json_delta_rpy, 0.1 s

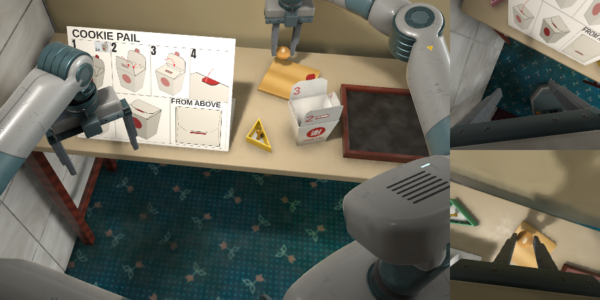R 785 -316 74, 0 1 -100, -42 -91 -1, 44. L 576 284 203, 0 0 -100, 0 -100 0, 128. Base. Camera -8 291 973, 51 -26 -82, -46 -89 0

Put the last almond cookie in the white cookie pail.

{"right": {"position": {"x": -11.0, "y": 3.2, "z": 19.1}, "rotation": {"roll": 0.0, "pitch": -0.1, "yaw": 0.8}, "grip": 0.32}}
